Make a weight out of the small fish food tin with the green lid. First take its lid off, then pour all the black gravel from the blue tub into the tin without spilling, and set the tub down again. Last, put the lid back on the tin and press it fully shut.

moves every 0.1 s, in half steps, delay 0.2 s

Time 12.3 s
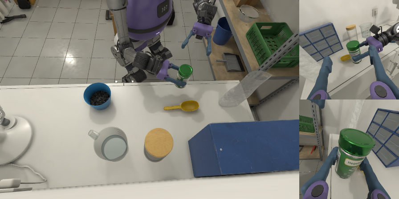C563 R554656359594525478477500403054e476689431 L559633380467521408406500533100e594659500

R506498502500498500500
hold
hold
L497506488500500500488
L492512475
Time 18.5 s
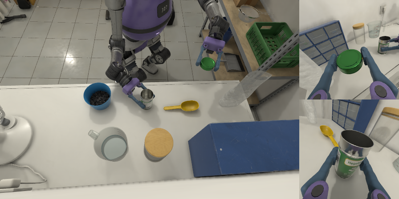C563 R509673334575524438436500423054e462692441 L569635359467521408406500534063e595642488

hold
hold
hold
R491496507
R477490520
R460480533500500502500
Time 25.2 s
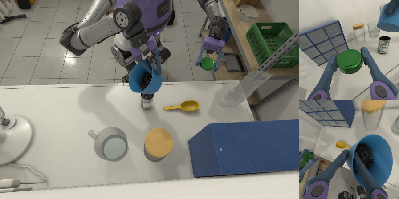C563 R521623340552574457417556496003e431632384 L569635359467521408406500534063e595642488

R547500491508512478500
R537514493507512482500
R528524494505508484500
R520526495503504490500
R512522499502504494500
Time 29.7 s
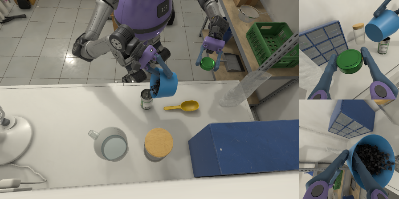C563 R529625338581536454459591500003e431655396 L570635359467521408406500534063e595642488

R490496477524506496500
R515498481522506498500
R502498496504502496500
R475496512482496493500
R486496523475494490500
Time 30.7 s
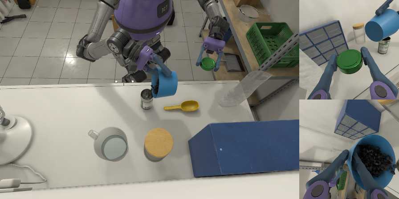C563 R524624337584530455469595505003e430659400 L569635359467521408406500534063e595642488

R502498496504500494500
R475494512485498491500
R482496523474498492500
R508496523476498492500
R510496505494500494500
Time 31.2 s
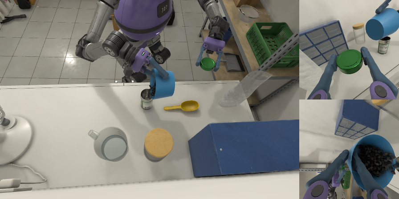C563 R522623337585525455474596504003e430662402 L569635359467521408406500534063e595642488

R495498488514500495500
R491498487514500497500
R496498496
hold
hold
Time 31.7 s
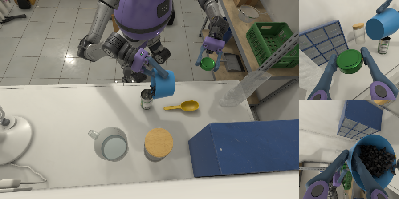C563 R523623336586523455477597507003e431663402 L569635359467521408406500534063e595642488

hold
hold
hold
hold
hold
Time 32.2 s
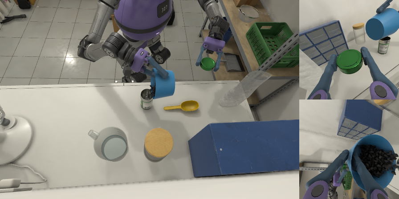C563 R523623336586523455477597507003e431663402 L570635359467521408406500534063e595642488

hold
hold
R505500492512502501500
R505500486522502500500
R492498497506500498500
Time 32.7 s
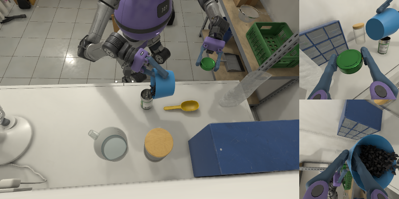C563 R523623335586526456477596513003e432662401 L570635359467521408406500534063e595642488

R479498515484500497500
R494498524474500496500
R517498521476498496500
R504498504496498498500
R481498485516500499500
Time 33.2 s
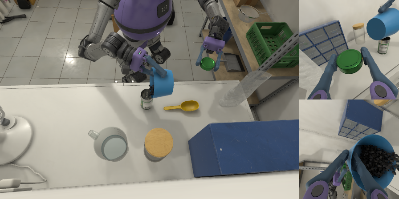C563 R523623338587519454479598501003e432666405 L570635359467521408406500534063e595642488

R494498477526500500500
R519500481524502500500
R504498496504502498500
R477496514482500497500
R490498523474500498500
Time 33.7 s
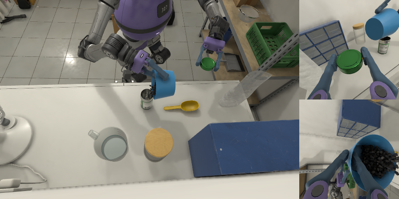C563 R523623335587524456480597515003e432662401 L570636359467521408406500534063e595642488

R517498521476500498500
R506498504496500500500
R481498485516500499500
R496498478526500500500
R521500481524500502500
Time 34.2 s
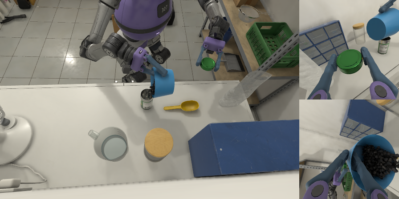C563 R520623337587519455481598507003e431665405 L569635359467521408406500534063e595642488

R506500496504500500500e494490494
R477498514484500497500
R490498525474500496500
R517498521476500498500
R506498502496500500500
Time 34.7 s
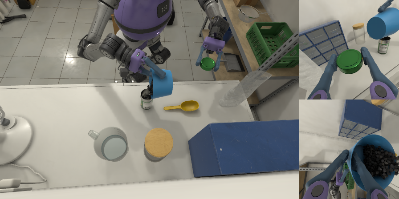C563 R521623338587517454482598503003e430666405 L569635359467521408406500534063e595642488

R481498485516500501500
R494500477526500502500
R521502481524500502500
R506498496504500498500
R477496514482500497500
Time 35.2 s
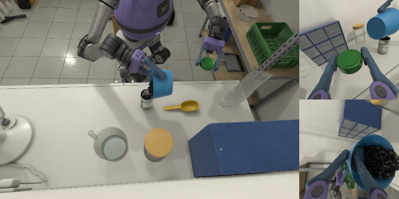C563 R523623334587524457481597516003e431662401 L570635359467521408406500534063e595642488

R488498525474500496500
R517498521476500498500
R510498503496500500500
R487498487514500499500
R487498487514500499500
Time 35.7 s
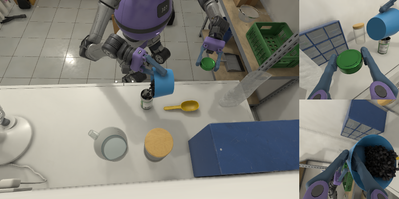C563 R522623338587516454483599502003e431667406 L570635359467521408406500534063e595642488

R502498496506500500500
hold
hold
hold
hold
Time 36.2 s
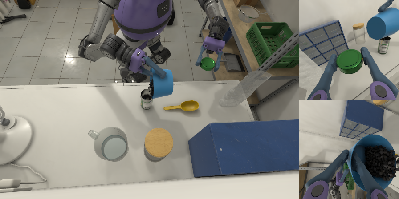C563 R521623336587519455483598509003e431665405 L569635359467521408406500534063e595642488

hold
hold
hold
hold
hold
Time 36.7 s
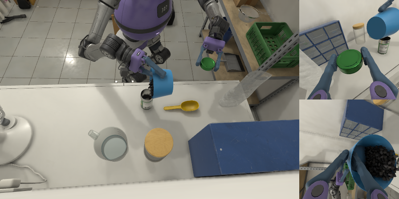C563 R521623336587519455483598509003e431665405 L570635359467521408406500534063e595642488

R507502486510500501500
R512502477518500501500
R497498490504500500500
R481498511484500499500
R496498524474500498500
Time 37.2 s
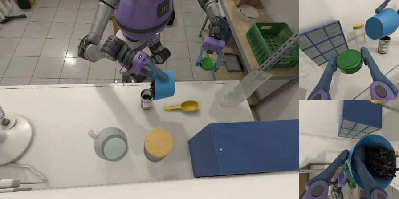C563 R522623333587522457483597514003e431663402 L570636359467521408406500534063e595642488

R518496523476500496500
R506498504496500498500
R481500485516500501500
R496500478526500502500
R521500481524500502500
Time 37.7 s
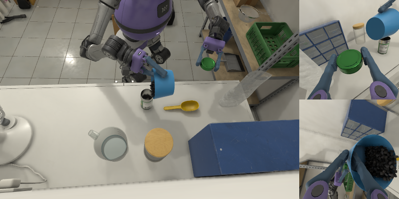C563 R520623335588519455484598509003e431666405 L569635359467521408406500534063e595642488

R506498496504500500500
R477496512482500499500
R490498523474500498500
R516498523476500498500
R506500504496500500500
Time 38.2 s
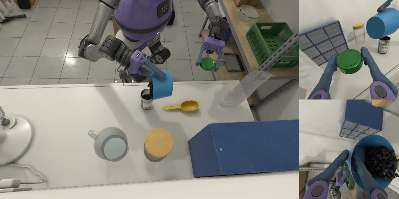C563 R520623336588517455484599505003e431666405 L569635359467521408406500534063e595642488

R483500485516500501500
R496498478526500502500e492468471
R521500481524500502500e500468466
R506500496504502500500
R479498513482502497500
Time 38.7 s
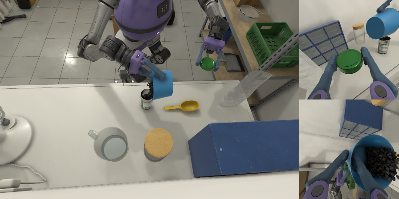C563 R522623334588522457483597516003e431662401 L570635359467521408406500534063e595642488

R490496523474500496500
R517498521478500498500
R506500504496500500500
R481500485516500501500
R496500478526498502500
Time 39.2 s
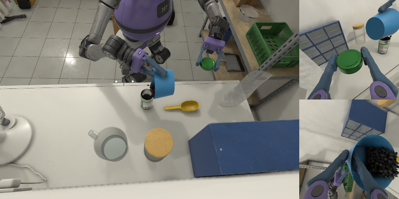C563 R522623337587515454485599502003e431667406 L570635359467521408406500534063e595642488

R521500481522500502500
R506498496504502500500
R477496512484500499500
R490498523474500498500
R516500523476500498500
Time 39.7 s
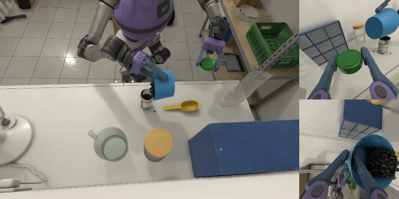C563 R520623335587518455484598507003e430664404 L569635359467521408406500534063e595642488

R506500504496500500500
R483498485516500499500
R498498478526500500500
R521500481524500502500
R504500496504500500500
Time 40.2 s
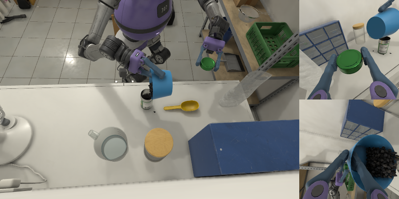C563 R521623334588519456485598512003e431664404 L569635359467521408406500534063e595642488

R477498512482500499500
R486498523474500498500
R512496523476500498500
R514498505496500500500
R499500488514500501500
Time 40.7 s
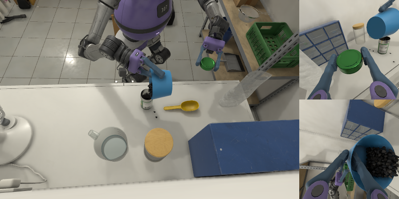C563 R522623337588513454485599500003e431667407 L570635359467521408406500534063e595642488

R495500488514500501500
hold
R500498500
hold
hold
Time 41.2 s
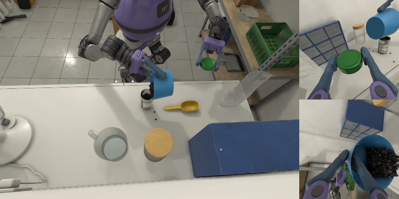C563 R521623335587518455484598508003e431665405 L570635359467521408406500534063e595642488

R503502482522500502500
R504506472536500503500
R494500496508500501500
R486496527470502498500
R495496544452502495500
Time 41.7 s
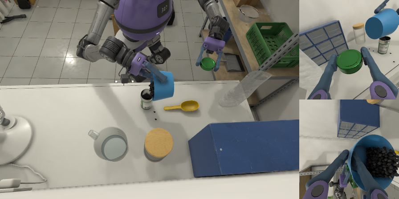C563 R521623332587524457483597520003e431661401 L570636359467521408406500534063e595642488

R505496540456500495500
R501498508492500499500
R494500474530498502500e490464465
R503502456548498503500
R511504461544500503500
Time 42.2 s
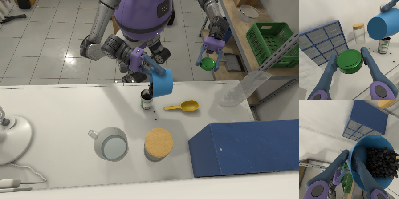C563 R520623337588515454485599505003e430666407 L569635359467521408406500534063e595642488

R501498492508502501500
R488494527470502498500
R493496546452500497500
R503498540456500495500
R502498506492500497500
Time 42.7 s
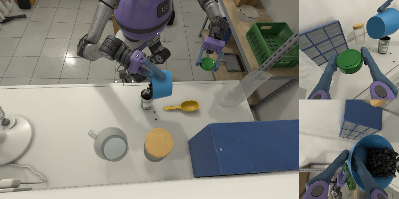C563 R520623337587514453485599502003e430667407 L569635359467521408406500534063e595642488

R496500472530498502500
R503502456548498505500
R511504463544500503500
R500498494506502500500
R488494527468502498500
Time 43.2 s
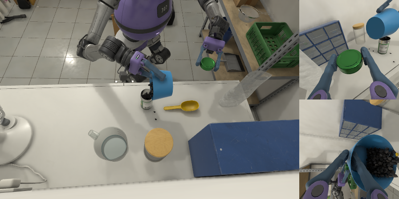C563 R521623332587524458484596522003e430661401 L570635359467521408406500534063e595642488

R493496546452500495500
R503498540458500495500
R502500506492500499500
R496500472530498502500
R503502456548498503500
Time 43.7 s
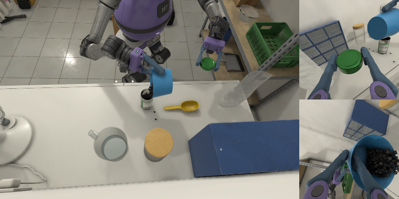C563 R520623339587510453487599497003e430669410 L570635359467521408406500534063e595642488

R511504461544500503500
R500498494508502501500
R488494529468502498500
R493496546452502497500
R503498540458500495500
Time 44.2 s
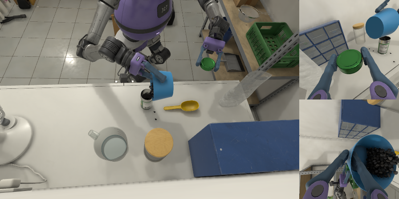C563 R520623335587518455485598511003e430664405 L569635359467521408406500534063e595642488

R502498506492500497500
R494498472530498502500
R503502456548498505500
R511504461542500503500
R500500494506502500500
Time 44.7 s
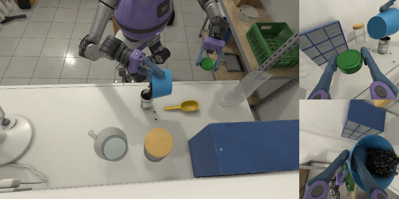C563 R520623334588520456485598515003e430663403 L569635359467521408406500534063e595642488

R488494529470502498500
R493496546452502495500
R505498540456500495500
R502500506492500499500
R494498472530498502500
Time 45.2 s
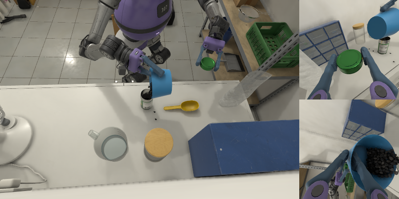C563 R520623339587508452488599495003e431670411 L570635359467521408406500534063e595642488

R501500456548498503500
R511504461544500503500
R502500494508500501500
R488496527470500498500
R491496545452502495500
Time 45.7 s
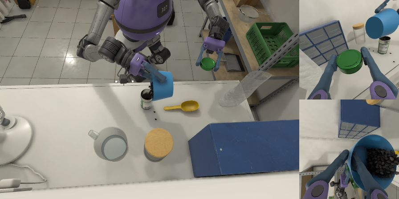C563 R521623332588522457485597520003e431662402 L570636359467521408406500534063e595642488

R501496540456502495500
R506498506492500499500
R502498476526498502500
R500498476526498502500
R499500490
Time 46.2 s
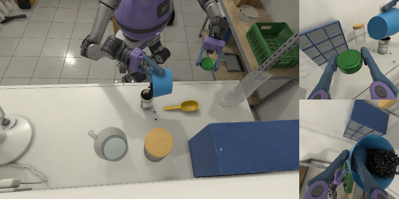C563 R520622337588513454487599504003e431668408 L569635359467521408406500534063e595642488

hold
hold
hold
R505502482522500502500
R508506470536500503500
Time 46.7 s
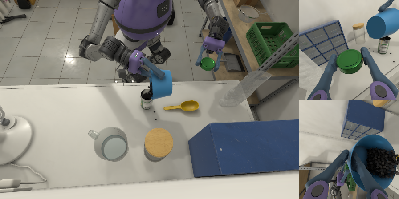C563 R520623335588516455487599510003e431666406 L569635359467521408406500534063e595642488

R498500494508500501500
R488494527470502498500
R495494546452502495500
R505498540456500495500
R502500506492500499500
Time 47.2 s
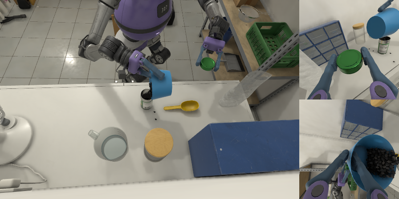C563 R519622337588512453488599502003e431668409 L569635359467521408406500534063e595642488

R494498472530498502500
R503502456548498503500
R513504461544500503500
R500500494506502500500
R486494529468502498500
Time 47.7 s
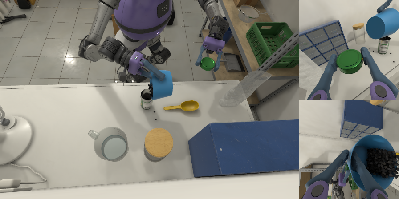C563 R521623332588522458486597522003e432662402 L570635359467521408406500534063e595642488

R491496545452502495500
R505498540458500495500
R502500506492500499500
R494498472530498502500
R501500456548498503500
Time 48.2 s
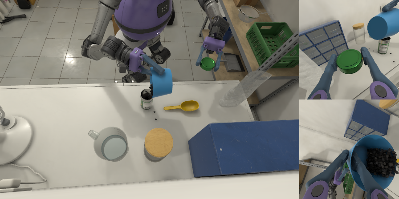C563 R519623338588510453489599500003e431671411 L570635359467521408406500534063e595642488

R513504461544500503500
R503500492508500501500
R488494527468502498500
R491496545452502495500
R503498542458502495500
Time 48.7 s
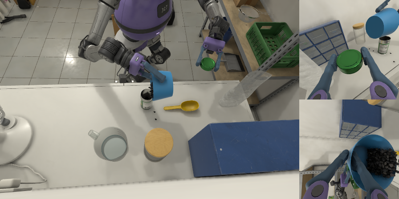C563 R519623335588516455488599511003e431666406 L569635359467521408406500534063e595642488

R502500506492500499500
R494498472530498502500
R501500456548498503500
R513504461542498503500
R503500492506500500500
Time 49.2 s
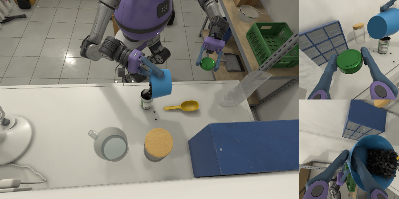C563 R519623334588517456488598515003e432666405 L569635359467521408406500534063e595642488

R488496527470502498500
R491496545454504495500
R503498542458502495500
R501498508492500499500
R494498472530498502500
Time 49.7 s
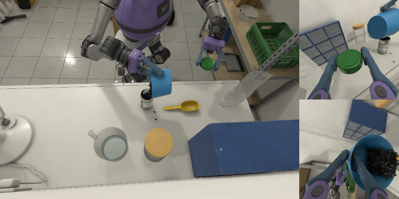C563 R520623340588506452490599495003e432672412 L570635359467521408406500534063e595642488

R501502454546496503500e492446441
R513506461542498503500
R503500492508502501500
R488494527470502498500
R491494545452502495500
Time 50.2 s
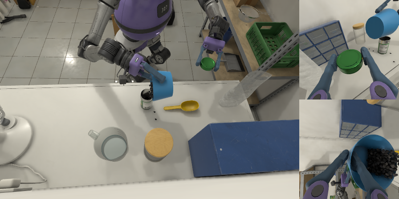C563 R520623333588518456488598516003e431664403 L570636359467521408406500534063e595642488

R503496540456502495500
R501500508492500499500
R494500472530498502500
R501502456548498503500
R513504461544498503500
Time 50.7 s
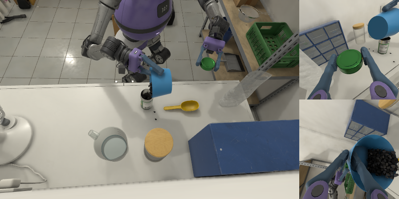C563 R519622336588511454490599505003e431669409 L569635359467521408406500534063e595642488

R503500492508500501500
R488494527470502498500
R491496545452504495500
R501496542456502495500
R503498508492500497500
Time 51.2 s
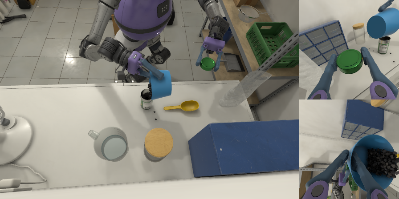C563 R519622337588510453490600502003e431669410 L569635359467521408406500534063e595642488

R500498474526498502500
R500498474526498502500
R499500492510500501500
R500500500
hold
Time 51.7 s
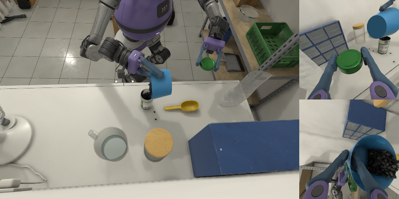C563 R519622336588512454490599508003e431668408 L569635359467521408406500534063e595642488

R500498500
hold
hold
hold
R506504478522500502500
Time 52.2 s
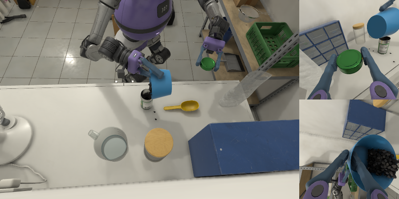C563 R519622336588512454490599508003e431668407 L570635359467521408406500534063e595642488

R509506463536500503500
R499500488508500501500
R488494527470502498500
R493496546452502495500
R505498540456502495500
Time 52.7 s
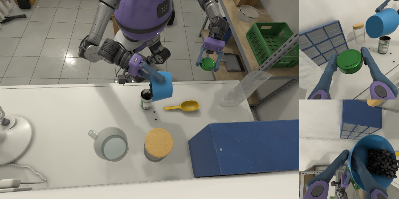C563 R519622334588514454490599512003e431667406 L569635359467521408406500534063e595642488

R502498506492500497500
R494498472530498502500
R501502456548496503500
R513506461544498503500
R502500494508502501500
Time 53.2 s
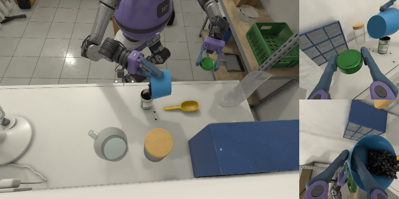C563 R519623333588515456491598515003e432666405 L569635359467521408406500534063e595642488

R488494527468504498500
R491494545452502495500
R503498540456502495500
R502500506492500499500
R494498472530498502500
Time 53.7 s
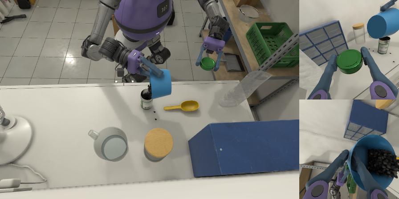C563 R519622338588504452493600495003e432672413 L570635359467521408406500534063e595642488

R501500456548496503500
R513506461544498503500
R502500494508500501500
R488494527470502496500
R491496545452504495500
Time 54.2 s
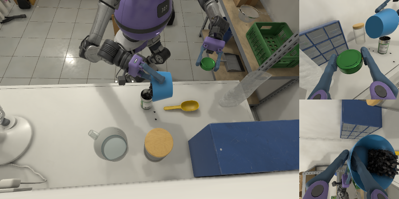C563 R520623332588518457490597520003e432665403 L570636359467521408406500534063e595642488

R503498542456504495500
R502498506492500499500
R494498470530498502500
R501502456546496503500
R513506463542496503500
